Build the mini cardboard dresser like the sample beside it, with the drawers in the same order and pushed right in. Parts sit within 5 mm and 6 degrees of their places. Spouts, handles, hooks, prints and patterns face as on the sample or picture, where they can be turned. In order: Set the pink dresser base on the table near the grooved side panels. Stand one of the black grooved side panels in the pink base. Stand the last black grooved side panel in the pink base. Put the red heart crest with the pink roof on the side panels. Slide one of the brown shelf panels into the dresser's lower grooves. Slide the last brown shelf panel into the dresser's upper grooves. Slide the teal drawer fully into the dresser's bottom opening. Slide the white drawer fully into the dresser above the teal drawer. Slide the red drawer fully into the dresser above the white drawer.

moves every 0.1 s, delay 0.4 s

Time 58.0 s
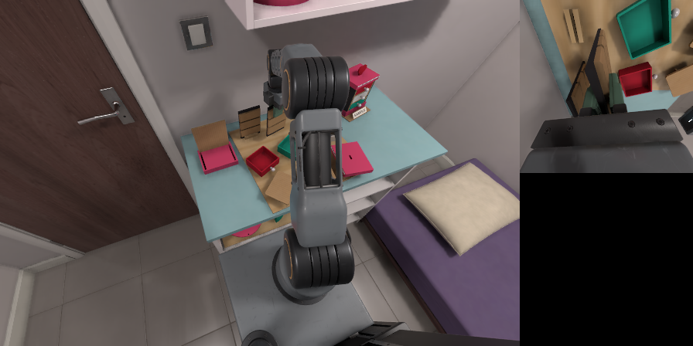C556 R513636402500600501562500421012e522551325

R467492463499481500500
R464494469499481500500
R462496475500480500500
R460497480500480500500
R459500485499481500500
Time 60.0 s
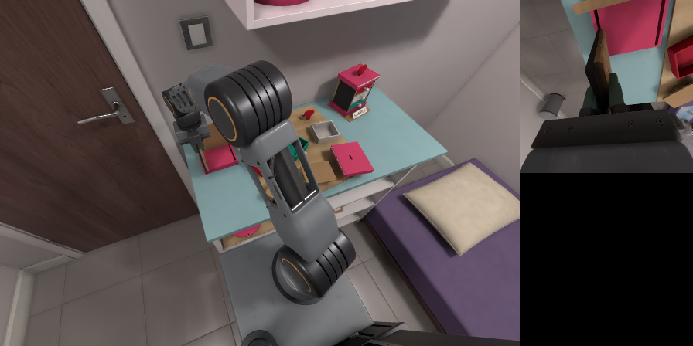C556 R448641367500600500593500537012e496549311

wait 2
R499500505
R497500511
R496501516500501501500
R496501517501501501500
R497503511
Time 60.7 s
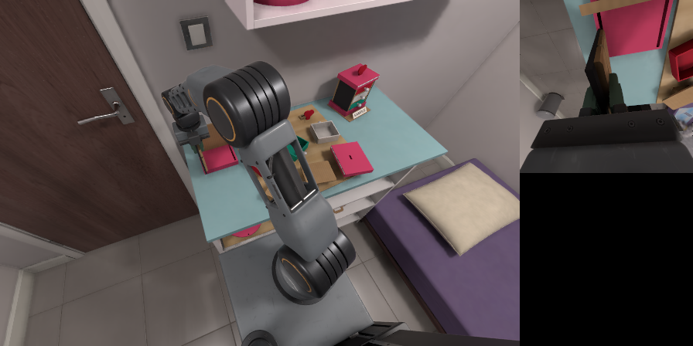C556 R447641367500600500593500538012e495550312

R498506504
R500510501
R500512500
R500510500
R500512500
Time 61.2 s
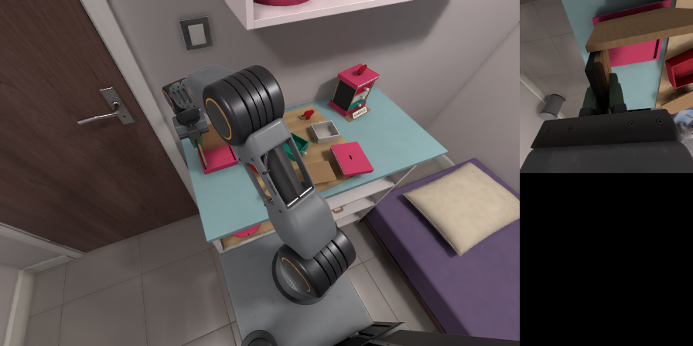C556 R446642374500600500593500537012e494553316

hold
hold
hold
R500506501
R500500501
